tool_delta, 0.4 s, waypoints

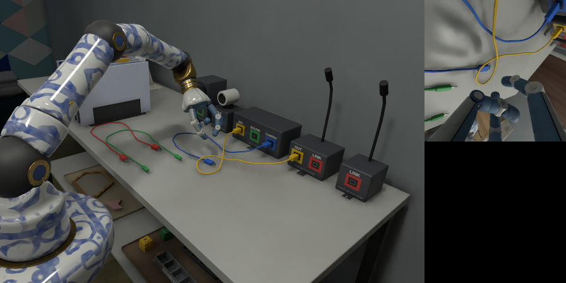R 2 425 926, 38 77 -51, 45 -64 -62, 31, tips 0 28 103, 18 11 146, -18 11 147. Base. Camera 513, 2 44 90, 100 -4 0

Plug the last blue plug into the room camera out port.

R487476516506498503501t500500500i500500500m499499500 B500500500
